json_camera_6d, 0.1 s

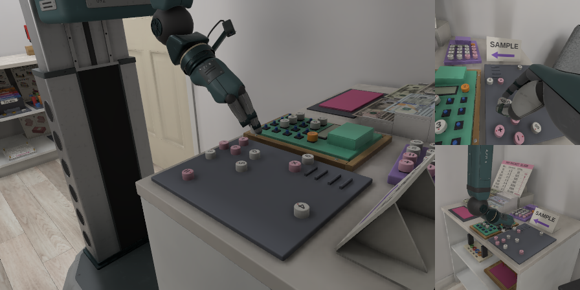R 65 -36 571, 55 72 42, 19 38 -91, 6, tips 15 31 124, 15 60 125, 7 44 67. Camera 1041, -7 -91 -40
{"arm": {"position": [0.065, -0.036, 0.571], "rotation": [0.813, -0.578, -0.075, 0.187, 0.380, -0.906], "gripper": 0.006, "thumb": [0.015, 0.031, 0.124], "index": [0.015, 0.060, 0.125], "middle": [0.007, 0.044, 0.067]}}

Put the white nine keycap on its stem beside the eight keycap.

{"arm": {"position": [0.128, -0.053, 0.597], "rotation": [0.784, -0.620, 0.027, 0.313, 0.358, -0.880], "gripper": 0.000, "thumb": [0.016, 0.040, 0.121], "index": [0.016, 0.051, 0.122], "middle": [0.007, 0.044, 0.065]}}
